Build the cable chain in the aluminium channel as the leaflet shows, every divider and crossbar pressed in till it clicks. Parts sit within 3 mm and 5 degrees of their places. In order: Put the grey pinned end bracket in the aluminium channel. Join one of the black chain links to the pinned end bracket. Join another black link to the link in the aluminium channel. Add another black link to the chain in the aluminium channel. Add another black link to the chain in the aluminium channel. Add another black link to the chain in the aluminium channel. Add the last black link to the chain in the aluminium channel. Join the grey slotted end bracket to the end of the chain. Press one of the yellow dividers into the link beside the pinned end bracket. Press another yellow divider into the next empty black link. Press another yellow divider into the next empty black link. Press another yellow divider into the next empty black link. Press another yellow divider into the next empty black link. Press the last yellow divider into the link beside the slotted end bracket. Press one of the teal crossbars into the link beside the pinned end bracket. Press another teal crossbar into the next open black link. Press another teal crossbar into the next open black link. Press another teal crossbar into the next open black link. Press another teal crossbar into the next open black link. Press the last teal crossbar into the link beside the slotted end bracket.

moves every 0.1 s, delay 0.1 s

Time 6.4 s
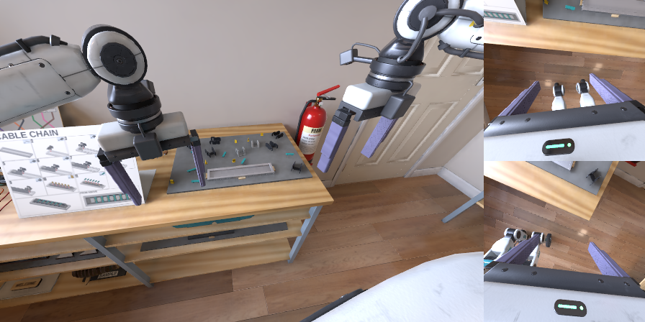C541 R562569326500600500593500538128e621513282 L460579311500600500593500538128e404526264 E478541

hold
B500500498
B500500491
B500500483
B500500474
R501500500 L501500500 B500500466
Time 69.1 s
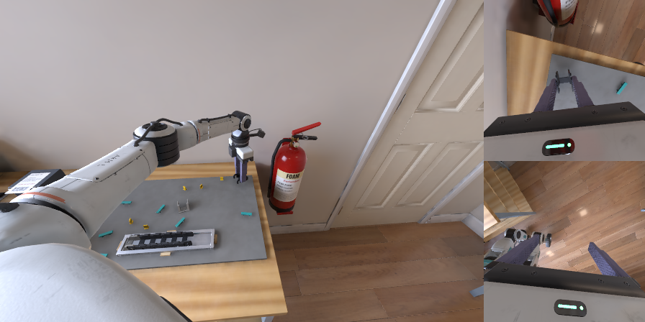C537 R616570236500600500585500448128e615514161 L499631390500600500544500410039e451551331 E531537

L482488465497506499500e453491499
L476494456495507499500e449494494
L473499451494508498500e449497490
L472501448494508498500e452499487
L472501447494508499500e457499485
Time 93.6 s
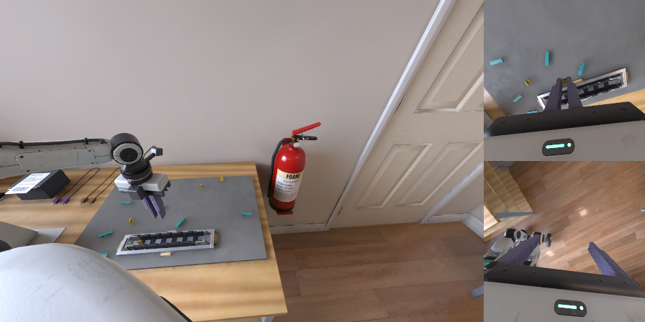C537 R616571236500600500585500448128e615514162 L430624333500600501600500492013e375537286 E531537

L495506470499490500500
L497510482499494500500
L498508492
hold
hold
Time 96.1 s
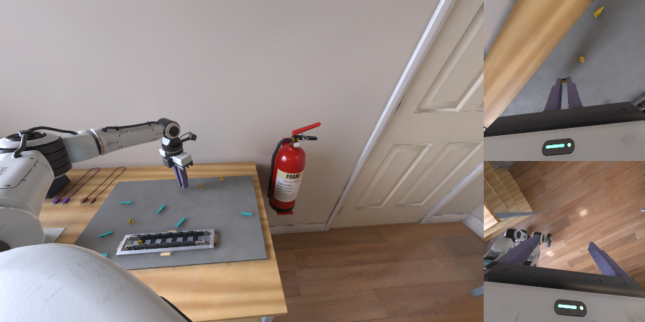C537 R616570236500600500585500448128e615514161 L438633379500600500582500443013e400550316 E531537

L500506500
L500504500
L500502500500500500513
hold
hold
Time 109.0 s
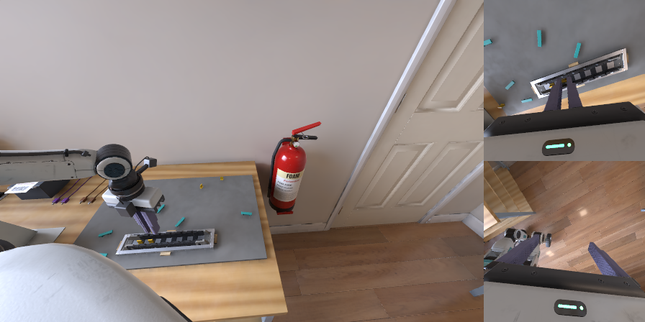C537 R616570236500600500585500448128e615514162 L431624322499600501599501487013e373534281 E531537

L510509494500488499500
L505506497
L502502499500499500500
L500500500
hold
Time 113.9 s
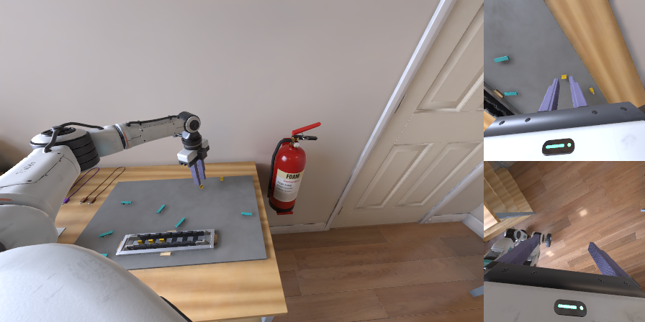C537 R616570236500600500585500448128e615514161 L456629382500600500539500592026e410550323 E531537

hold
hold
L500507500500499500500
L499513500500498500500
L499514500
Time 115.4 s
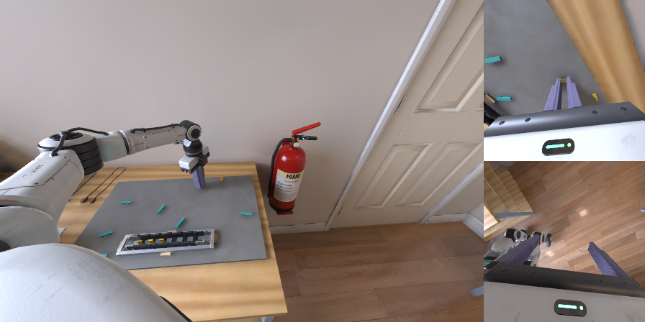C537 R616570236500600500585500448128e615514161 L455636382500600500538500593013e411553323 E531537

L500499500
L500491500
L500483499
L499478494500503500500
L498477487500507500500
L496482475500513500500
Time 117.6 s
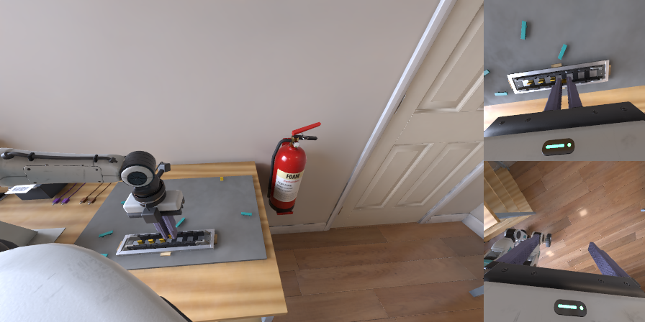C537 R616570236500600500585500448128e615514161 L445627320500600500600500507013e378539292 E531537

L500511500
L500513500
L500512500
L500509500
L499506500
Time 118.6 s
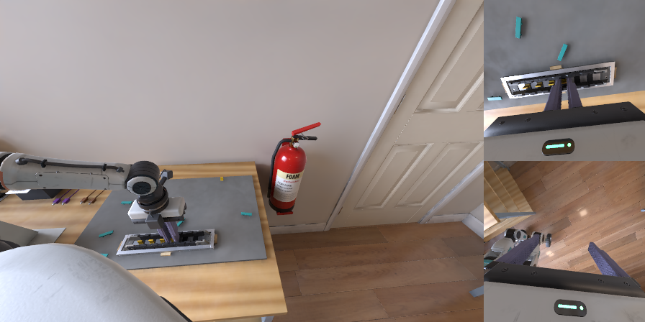C537 R616570236500600500585500448128e615514162 L445634320500600500600500508013e379540295 E531537

hold
L500505500
L500502500
L500501500
L500500500500500500510
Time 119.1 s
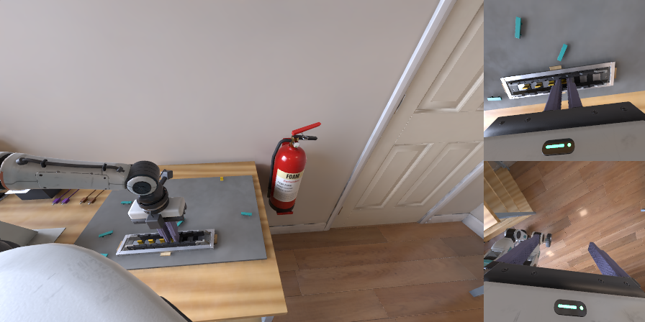C537 R616570236500600500585500448128e615514162 L445634320500600500600500508013e379540295 E531537

L500500500500500500508
hold
hold
L500498500
L500490500
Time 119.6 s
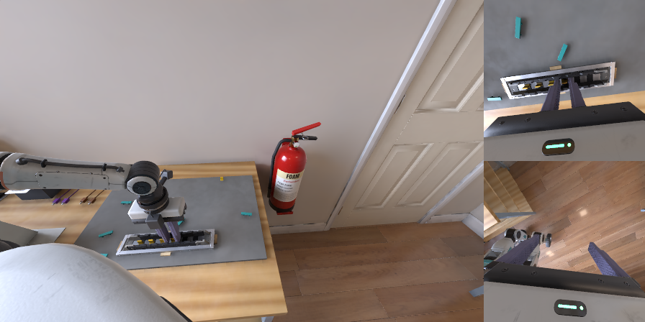C537 R616570236500600500585500448128e615514161 L445634320500600500600500508021e379540294 E531537

L500482501
L502482506
L506486513500501500505
L512492526
L516497538500502501500
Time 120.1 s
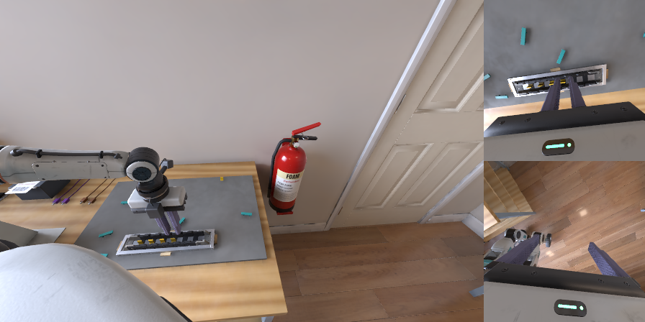C537 R616570236500600500585500448128e615514162 L446627323500600500600500507021e379540294 E531537

L520500547500503501500e525514534
L523501553500503500500e530511535
L524500556501503500500
L524500557501503500500
L524500557
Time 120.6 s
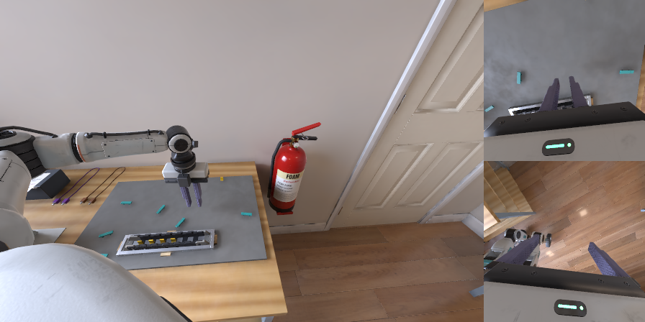C537 R616571236500600500585500448128e615514161 L459626352500600499600500502026e394547312 E531537

L524500557501502500500
L524501556501503500500e546504525
L523501555502503500500
L521500551502503500500
L518501544
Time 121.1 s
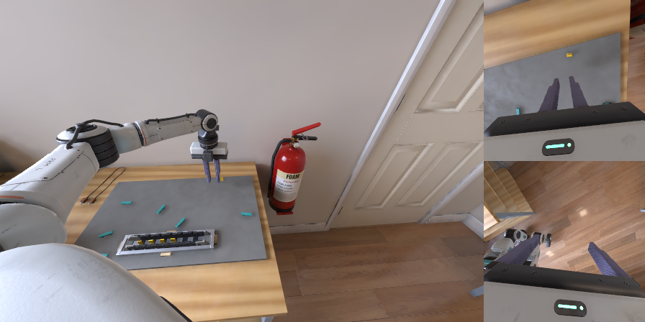C537 R616571236500600500585500448128e615514161 L472626382500600499600500497026e419551327 E531537

L512506531502501500500
L507509519502501500500
L502507510
hold
hold
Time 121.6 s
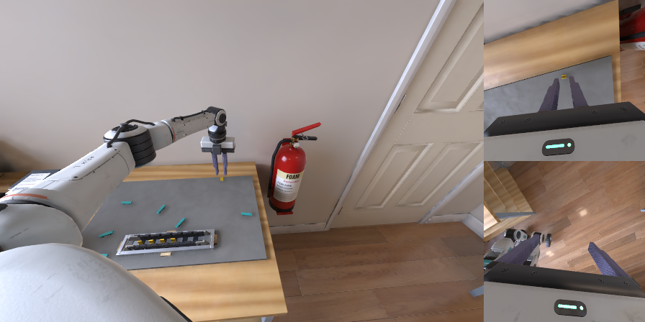C537 R616571236500600500585500448128e615514161 L477629394500600499600499495026e438553331 E531537

hold
hold
L500507501
L500513500500499500500
L500514500
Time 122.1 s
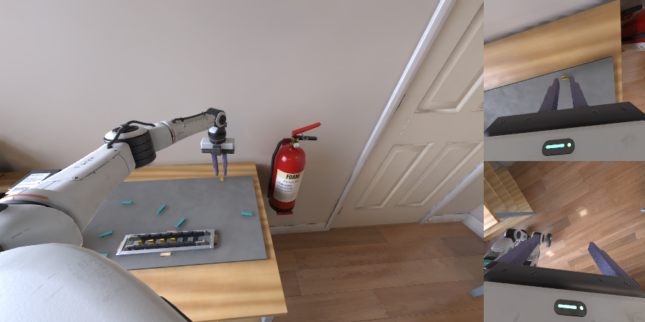C537 R616571236500600500585500448128e615514162 L477630395500600500600500495026e438553331 E531537

L501511500500499500500
L501509500
L500507500
L500505500
L500502500500500500474
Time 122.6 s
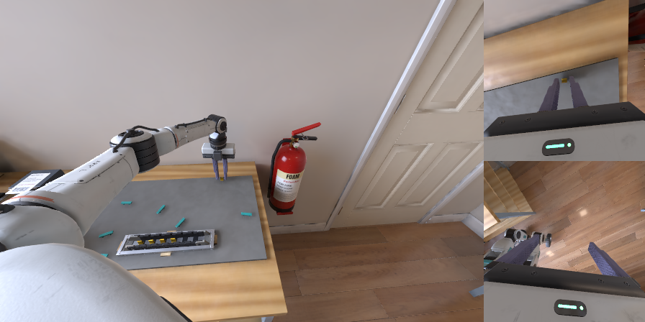C537 R616571236500600500585500448128e615514161 L477636394500600500600500496026e440556330 E531537

hold
hold
hold
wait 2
L500499501
L500492500
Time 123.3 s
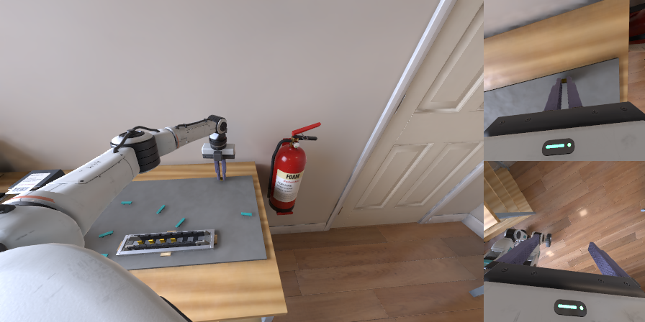C537 R616571236500600500585500448128e615514161 L477637394500600500600500496013e440556330 E531537

L500484499
L498478494
L496477486e476488499
L491482475500499500500e463489495
L487489462499498500500e455493490
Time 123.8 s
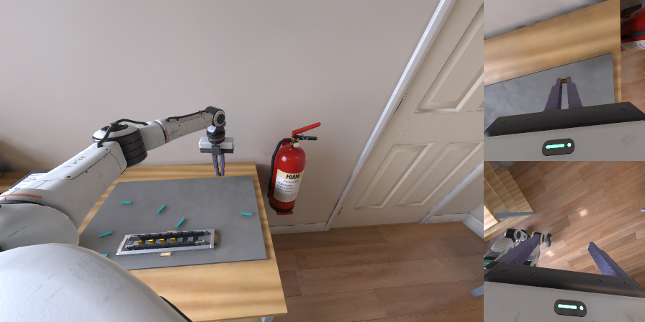C537 R616571236500600500585500448128e615514161 L476627390500600501600500497013e433552330 E531537

L485495452499498500500e452496485
L483499446499498500500e452495481
L483500444498497500500
L483501444498497500500
L482501444498498500500
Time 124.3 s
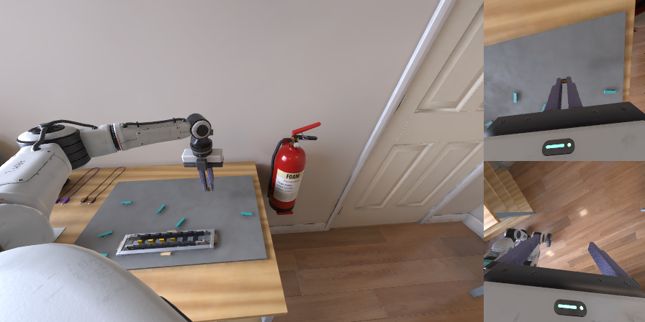C537 R616570236500600500585500448128e615514162 L467624363500600501600500501013e407548321 E531537

L482501444498498500500
L482501444499497500500
L483501445499497500500
L485501449
L487502457498498500500
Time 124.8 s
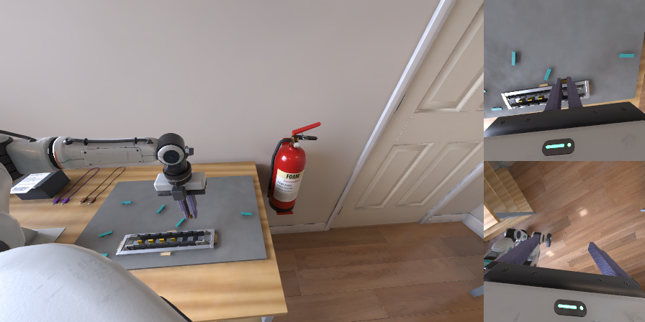C537 R616570236500600500585500448128e615514162 L458624335500600501600500506013e389545307 E531537

L490507470
L494510482
L498507492
hold
hold
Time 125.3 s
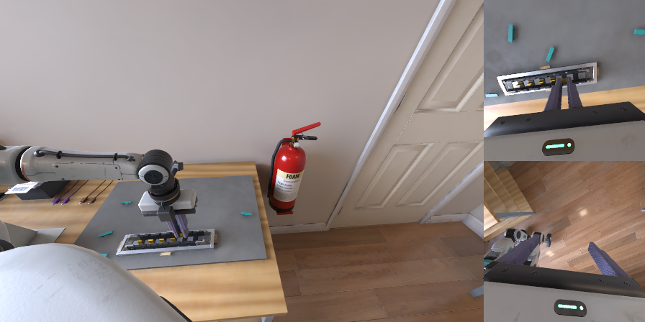C537 R616570236500600500585500448128e615514161 L454627321500600500600500507013e383543300 E531537

L500500500
L500501500
L500506500
L500511500
L500512500
L500511500
L500509500
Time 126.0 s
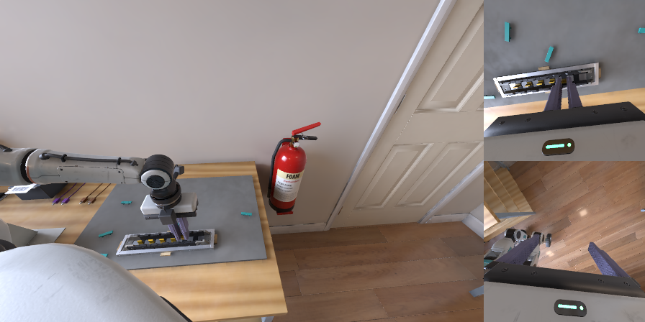C537 R616570236500600500585500448128e615514161 L454631321500600500600500507013e384544301 E531537

L500507500
L500505500
L500505500
L500507500
L500509500
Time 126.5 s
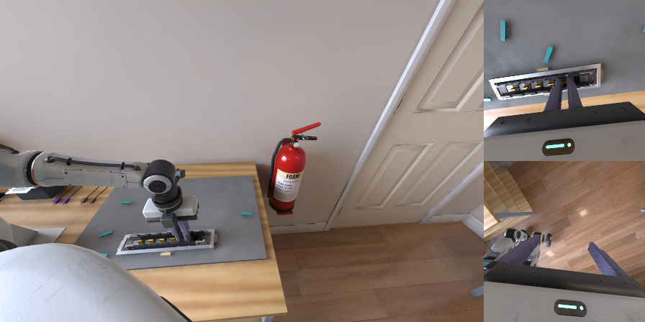C537 R616570236500600500585500448128e615514162 L454634321500600500600500507013e384544302 E531537

hold
L500508500
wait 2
L500505500
L500502500
L500501500
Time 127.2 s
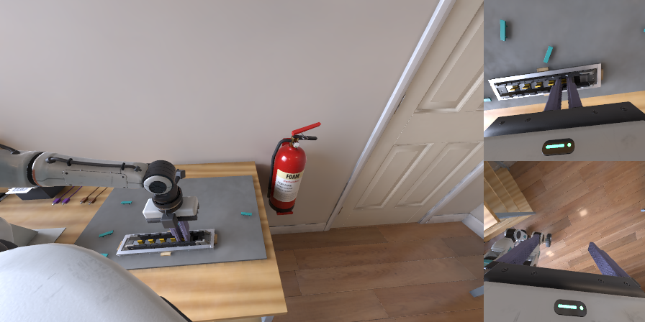C537 R616570236500600500585500448128e615514162 L453634321500600500600500507013e385545302 E531537

L500501500500500500510
L500500500500500500508
hold
hold
L500499500
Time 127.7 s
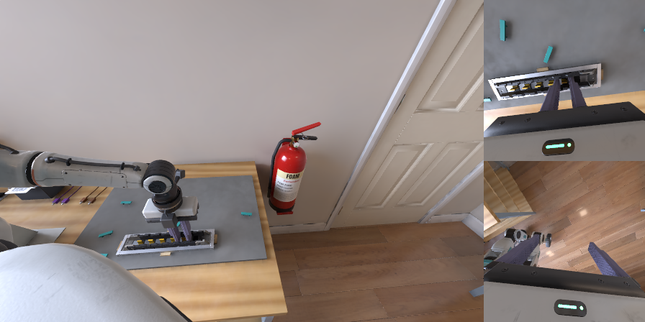C537 R616570236500600500585500448128e615514161 L453634321500600500600500507023e384544302 E531537

L500491500
L500482500501499500500
L496481499500496500500
L490485499500491500505
L480492498500484500500
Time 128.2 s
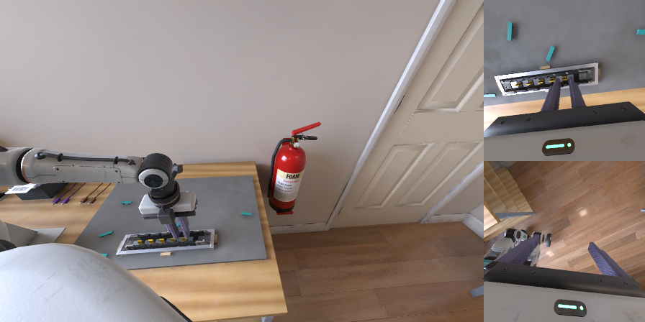C537 R616570236500600500585500448128e615514162 L453628320500600500599500510021e383543300 E531537

L471498496500477500500
L463500495500470500500e480487464
L459500495500466500500e481487458
L458500495500465500500
L456500494499465500500
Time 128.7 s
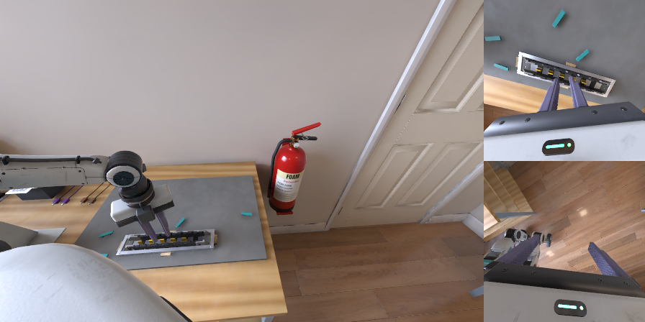C537 R616571236500600500585500448128e615514161 L438626319500600500587500549026e374536283 E531537

L457500495500465500500
L457500495500465500500
L457500495500465500500e497492466
L457500494500464501500e498495468
L457500495500465501500e499495470
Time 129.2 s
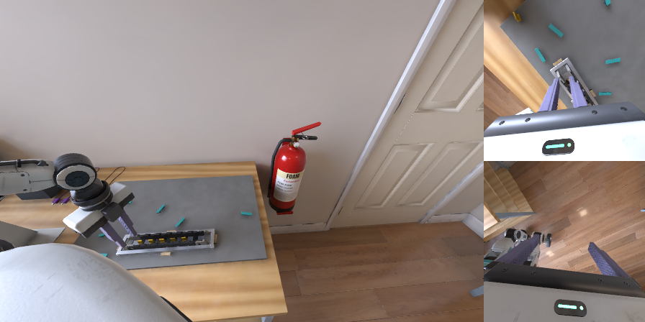C537 R616570236500600500585500448128e615514161 L414626316500600500537500593026e370528261 E531537

L457500494500465500500
L457500495500465500500
L457501495500465500500
L457501495500465500500e502498485
L458500495500466501500e501502486
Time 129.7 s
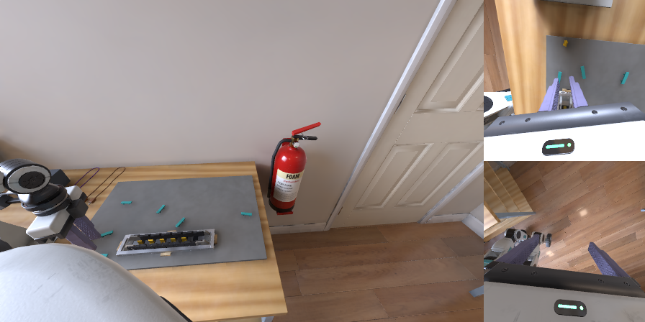C537 R616570236500600500585500448128e615514161 L388626313501600500463500593026e370526247 E531537

L462499495500469501500
L468500496500473500500
L477505497500481500500
L486509498500489501500
L493506500500495501500
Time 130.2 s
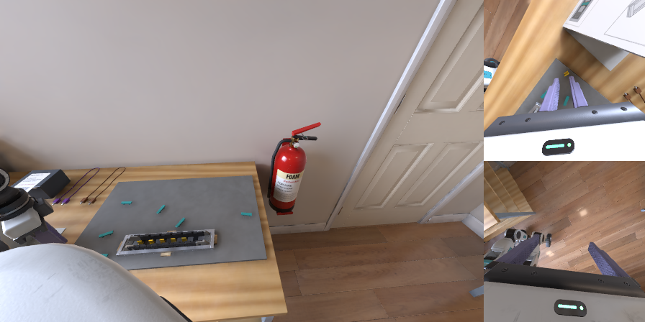C537 R616571236500600500585500448128e615514161 L370627310501600500422500562026e371527243 E531537

L498502500
hold
hold
L500507500
L500513500
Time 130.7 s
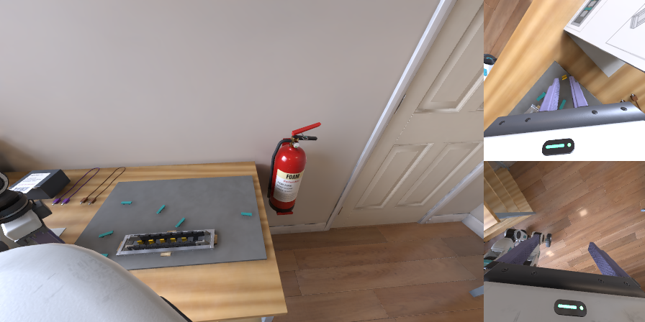C537 R616571236500600500585500448128e615514161 L368629310500600500418500557026e370527243 E531537

L500513501
L501511501
L501509500
L500507500
L499504500
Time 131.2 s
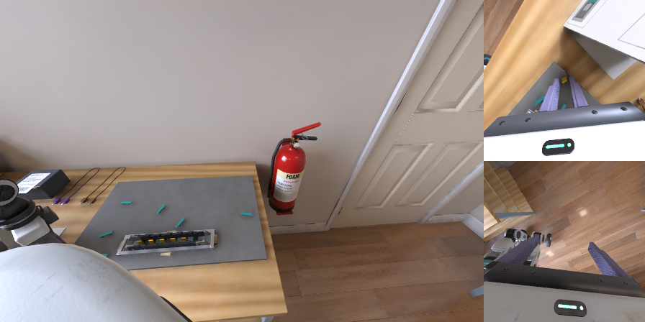C537 R616571236500600500585500448128e615514161 L368636310500600500418500557026e370529246 E531537

L500502500500500500474
hold
hold
hold
hold
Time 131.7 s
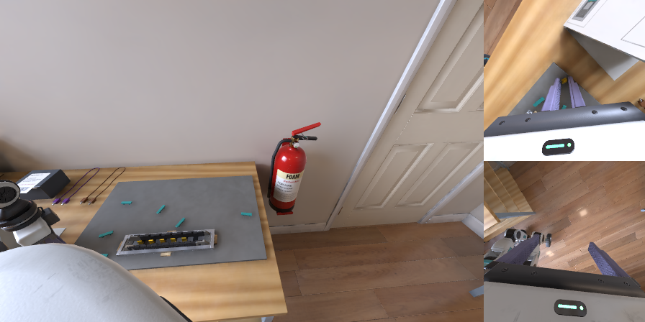C537 R616571236500600500585500448128e615514161 L368637310500600500418500557013e370529246 E531537

hold
L500498500
L500488500e501499494
L500479500
L500484499500504500500
L500495500499509500500
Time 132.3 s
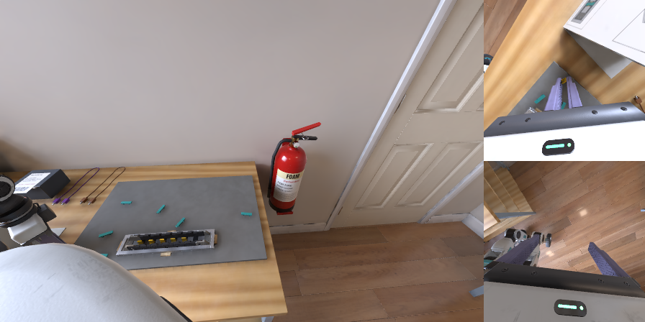C537 R616571236500600500585500448128e615514161 L368631310500600500418500557013e370528244 E531537

L500500501500517500500
L500500500500525500500
L500500499500529500500
L500500500500528500500e500503498
L500500500500521500500
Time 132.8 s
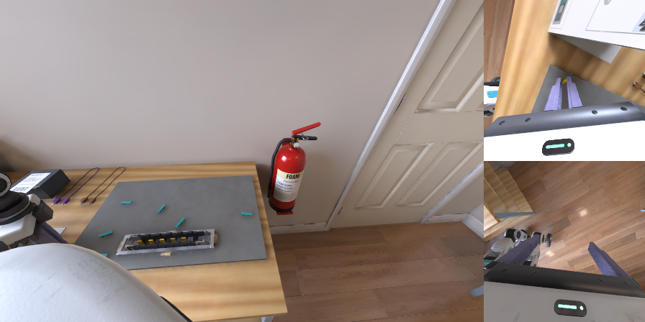C537 R616570236500600500585500448128e615514162 L368630310500600500444500583013e370527244 E531537

L500501500500513500500
L500509500
L500516500
L500515500500500500500
L500510500
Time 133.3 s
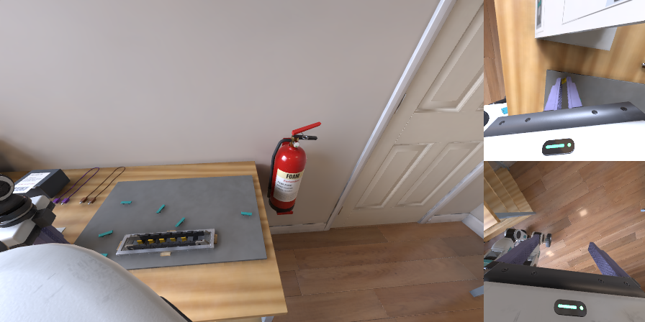C537 R616570236500600500585500448128e615514161 L368633310500600500463500593013e370529245 E531537

hold
L500502500
hold
hold
hold
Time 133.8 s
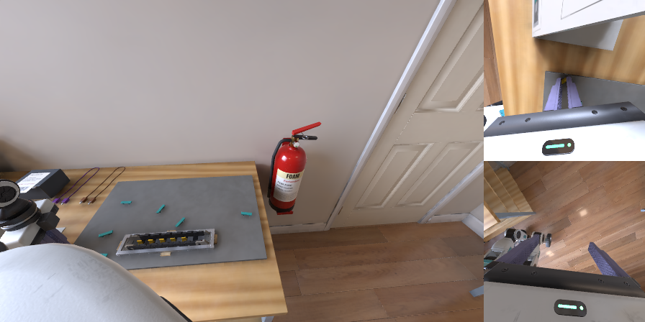C537 R616570236500600500585500448128e615514162 L368636310500600500464500593013e370529246 E531537

L500500500500500500513
hold
hold
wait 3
L500495500
L500485500
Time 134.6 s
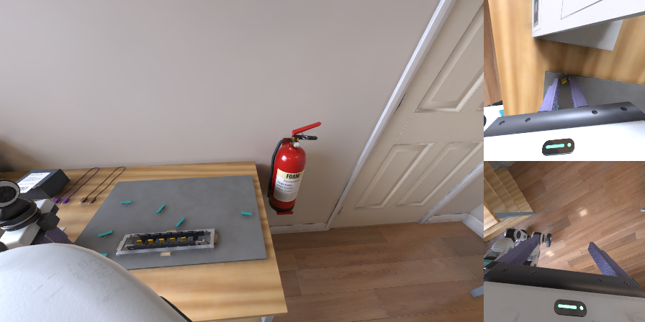C537 R616570236500600500585500448128e615514161 L368636310500600500464500593026e370529246 E531537

L500481499e501498492
L500485500e501498493
L500488501500499500500
L500488500500497500500
L500491500500492500500
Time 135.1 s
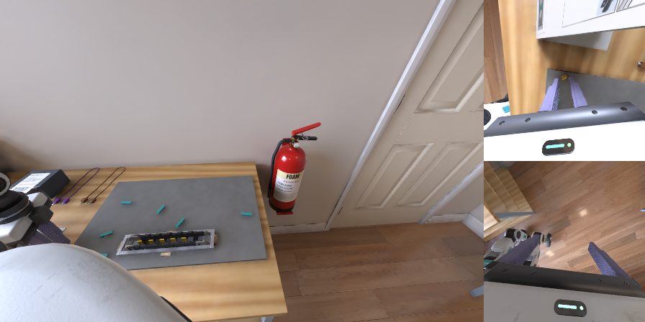C537 R616571236500600500585500448128e615514162 L368630310500600500463500593026e370528243 E531537

L500498499500487500500
L500502500500484500500
L500503500500483500500
L500504500500486500500
L500505500500490500500
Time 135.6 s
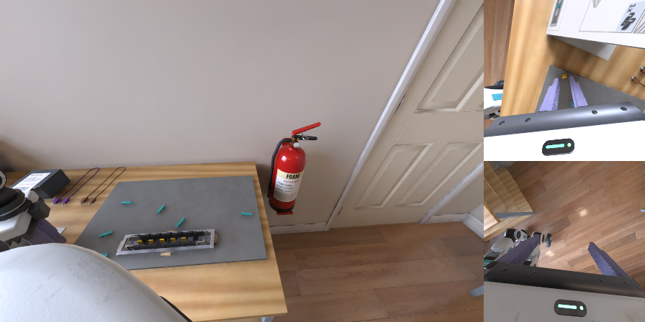C537 R616570236500600500585500448128e615514161 L368627310500600500444500583026e371526243 E531537

L500504501500495500500
L500502500500498500500
hold
hold
hold
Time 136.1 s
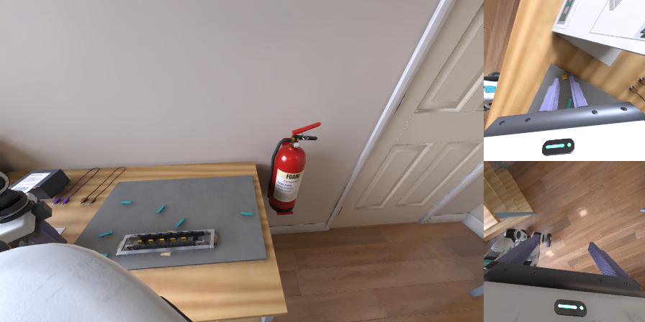C537 R616570236500600500585500448128e615514161 L368629310500600500434500575026e370526243 E531537

L499507500500496500500e499506501
L499513500500492499500
L500513500500494499500
L500511500
L500509500
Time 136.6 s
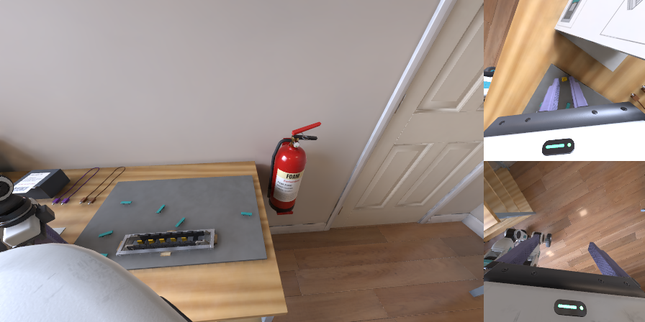C537 R616570236500600500585500448128e615514161 L368633310501600500428500570026e370528244 E531537

L500507500
L500504500
L500502500500500501474
L500501500
hold
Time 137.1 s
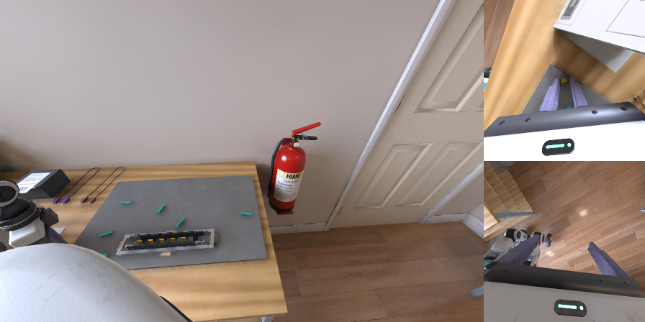C537 R616570236500600500585500448128e615514161 L368636310500600500428500570026e370529246 E531537

hold
hold
hold
L500499500
L500492500
L501483500
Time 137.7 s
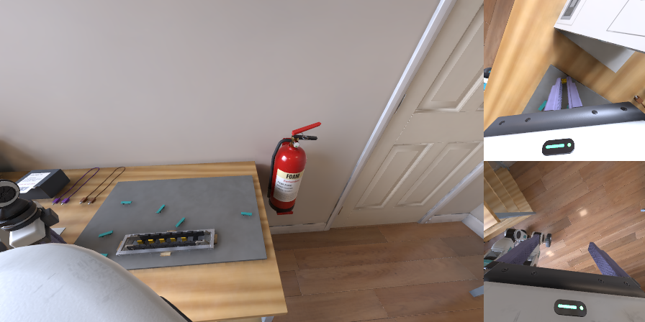C537 R616570236500600500585500448128e615514161 L368636310500600500428500570013e370529246 E531537

L505478500500504500500
L513477501500509499500
L525482503500517499500
L536489505499525500500e499500503
L545496506499531500500
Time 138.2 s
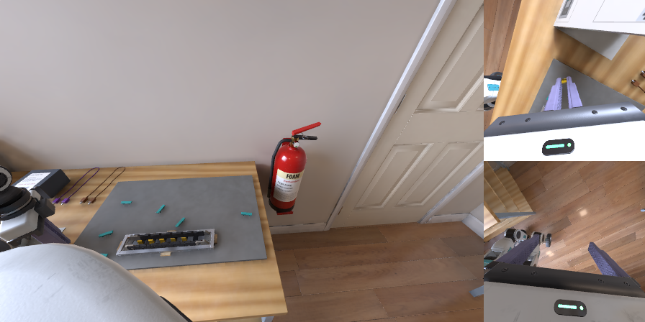C537 R616570236500600500585500448128e615514162 L374625311500600500439500579013e371525243 E531537

L551499507500535500500
L553500506500537500500
L553500506500537499500
L553500506500537499500e499509531
L553500506500537499500e500512535
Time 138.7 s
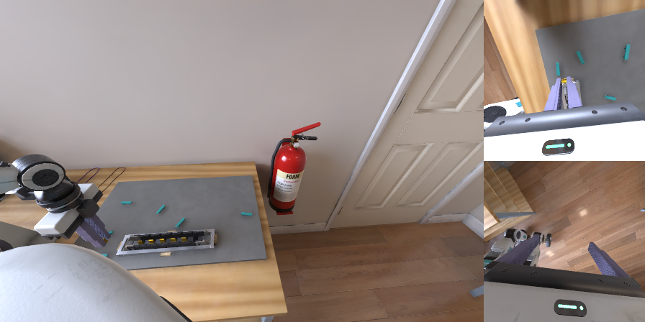C537 R616571236500600500585500448128e615514162 L398624314499600500494500600013e370526253 E531537

L553500507500537500500e502513542
L553501507500537500500e505514546
L554501507500537499500
L553500506500537499500
L553499506500537500500
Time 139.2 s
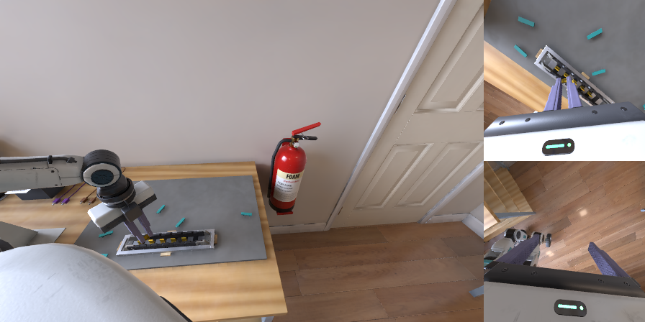C537 R616570236500600500585500448128e615514161 L431625318500600500567500574013e372534277 E531537

L552500506500536500500
L548501506500533499500
L541502505500528499500
L528506503500519500500
L517509502500512500500
